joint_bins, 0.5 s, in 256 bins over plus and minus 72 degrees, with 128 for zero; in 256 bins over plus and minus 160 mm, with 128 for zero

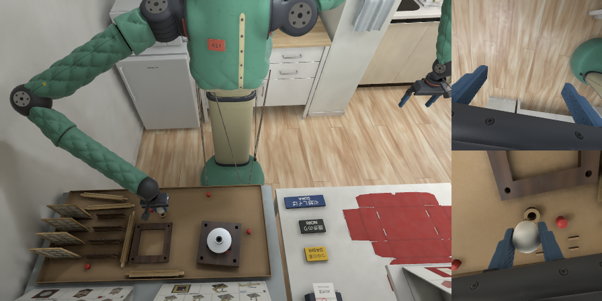R joints 68 58 -110 113 60 -60 -119, 568 -313 91, 0 0 -100, 8 -100 0, 34. L joints 26 127 -91 114 115 -28 -29, 149 848 316, 0 0 -100, 0 -100 0, 110. Torso joints 944. Base. Camera 982 24 1146, -57 -4 -82, -2 100 -3

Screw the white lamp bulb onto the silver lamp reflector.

136 110 129 124 136 121 111 69 128 128 128 128 128 128 128 255 128 128 128 128
